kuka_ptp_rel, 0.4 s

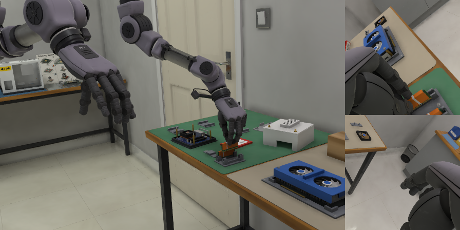R joints -14 8 119 5 -68 4, 400 -300 303, 0 0 -100, 100 0 0, 96, tips 15 -12 123, 26 105 124, 5 106 125, -16 106 122, -40 102 103. L joints 2 1 66 31 -38 -49, 432 222 75, 1 -1 -100, -87 50 -1, 0, tips 15 -39 124, 21 -54 126, 5 -54 125, -12 -41 58, -27 -38 53. Torso joints 763. Base. Camera 893 -809 475, -53 81 -26, 84 53 -7

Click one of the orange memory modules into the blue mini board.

L: PTP_REL {A1 -15.33, A2 6.70, A3 18.61, A4 3.47, A5 -1.82, A6 5.26}
L: SET_ring({ring_x -0.2, ring_y -2.2, ring_z -2.4})
L: SET_little({little_x -0.3, little_y -1.7, little_z -2.5})
